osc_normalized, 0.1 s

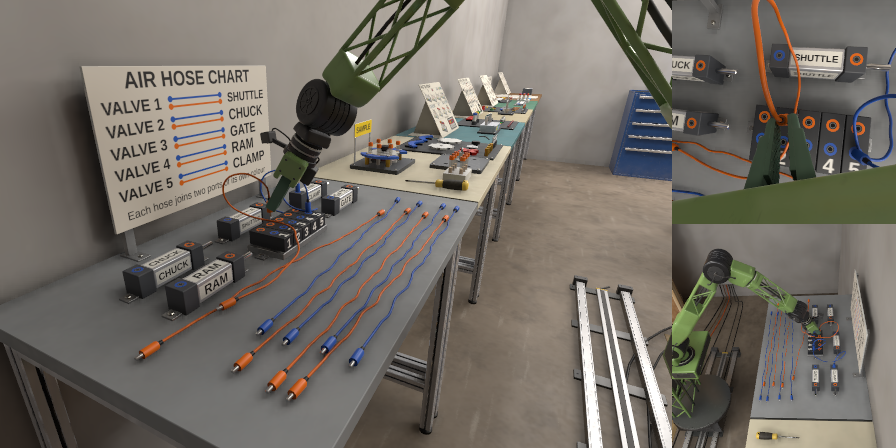R 950 41 79, 47 16 -87, 32 -95 0, 11. Base. Camera 472 703 371, 41 -83 -37, -90 -44 1

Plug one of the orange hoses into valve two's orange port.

[0.002, -0.001, -0.011, 0.000, 0.000, 0.000, 0.99, 0.000, 0.000, 0.000]
